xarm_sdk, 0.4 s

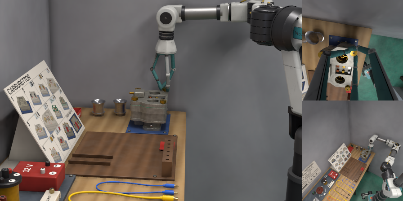R 81 -721 121, -2 -4 -100, -57 82 -2, 19, tips 0 -12 200, 8 -16 196, -7 17 199. Base. Camera 1109 967 644, -48 -83 -28, -87 49 2
arm.set_servo_cartesian([81.0, -721.2, 120.8, -178.7, -2.3, -145.1])
arm.set_gripper_position(94)
arm.move_thumb(0.0, -12.3, 200.3)
arm.move_index(8.2, -15.9, 196.1)
arm.move_middle(-6.9, 16.7, 198.8)
base.move(0.0, 0.0, 0.0)

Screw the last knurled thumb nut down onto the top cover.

arm.set_servo_cartesian([76.8, -721.4, 123.1, -178.8, -2.5, -145.3])
arm.set_gripper_position(234)
arm.move_thumb(0.0, -31.9, 198.9)
arm.move_index(28.7, 7.5, 199.6)
arm.move_middle(-29.2, 16.4, 199.8)
base.move(0.0, -0.1, 0.0)
